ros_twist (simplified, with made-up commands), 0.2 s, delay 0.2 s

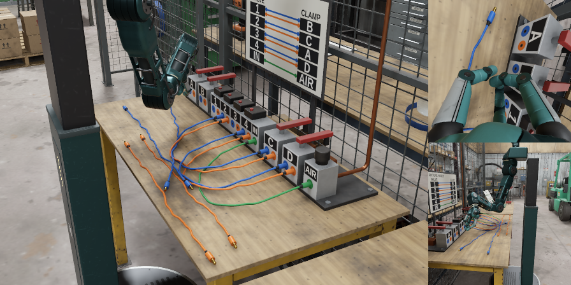R 361 374 924, 35 41 -84, 93 -25 27, 10, tips 0 -14 153, -10 -6 133, -12 7 152. Base. Camera -299 -1374 1605, 37 82 -44, 91 -42 -2

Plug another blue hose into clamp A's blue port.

twist: {linear: {x: -0.028, y: 0.124, z: -0.062}, angular: {x: -0.02, y: -0.01, z: 0.71}}
gripper: {position: 0.010}
thumb: {thumb_x: 0.000, thumb_y: 0.000, thumb_z: 0.000}
index: {index_x: 0.000, index_y: 0.000, index_z: 0.000}
middle: {middle_x: 0.000, middle_y: 0.000, middle_z: 0.000}
cmd_vel: {linear: {x: 0.000, y: 0.000}, angular: {z: 0.00}}
